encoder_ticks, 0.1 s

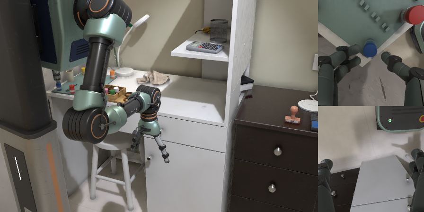R joints -40 9 128 7 -88 -85, 204 -259 763, 0 0 -100, 0 100 0, 126, tips 0 -75 146, 12 74 147, -12 74 147. L joints 8 46 78 45 -90 46, 442 534 826, 0 -1 -100, -58 -82 1, 34, tips 0 26 146, 12 -25 146, -12 -25 147. Torso joints 749. Base. Camera -643 -900 1462, 74 52 -43, 57 -82 -2
1594,2147,3509,2124,1044,1086,126,0,-75,146,12,74,147,-12,74,147,2145,2567,2937,2563,1020,2573,34,0,26,146,12,-25,146,-12,-25,147,749,0,0,2048

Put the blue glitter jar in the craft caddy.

1594,2147,3509,2124,1044,1086,126,0,-75,146,12,74,147,-12,74,147,2147,2564,2937,2557,1019,2574,33,0,26,146,12,-25,146,-12,-25,147,749,0,0,2048
